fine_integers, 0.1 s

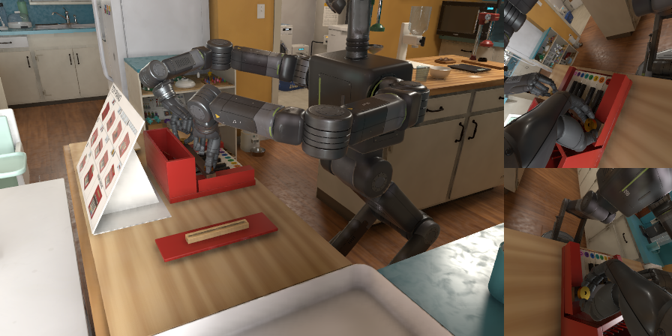R 482 -260 954, 15 6 -99, -81 58 -9, 17, tips 13 29 124, 24 62 125, 6 60 123, -10 40 63, -21 39 57. L 483 -23 953, 17 1 -99, 49 87 9, 19, tips 16 -30 124, 24 -63 125, 6 -65 125, -10 -41 65, -21 -39 59. Base. Camera 835 928 1416, -41 -81 -42, -89 45 1
48235,-25972,95390,-13645,26498,-306,1726,1274,2908,12363,2357,6244,12501,566,6023,12342,-963,4007,6345,-2089,3934,5720,48280,-2332,95318,7728,28784,783,1917,1613,-2997,12411,2386,-6343,12495,628,-6485,12490,-978,-4055,6533,-2140,-3920,5890,0,0,0

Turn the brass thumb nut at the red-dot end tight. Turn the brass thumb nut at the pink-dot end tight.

48170,-25946,95445,-7705,28800,-719,164,1874,6008,11063,2158,4744,11901,566,5023,11842,-963,4007,6045,-2032,3932,5537,48312,-2287,95400,13638,26443,264,132,1913,-6497,10712,2086,-4543,11795,528,-4685,11690,-978,-4050,6277,-2040,-3920,5590,-2,-3,0
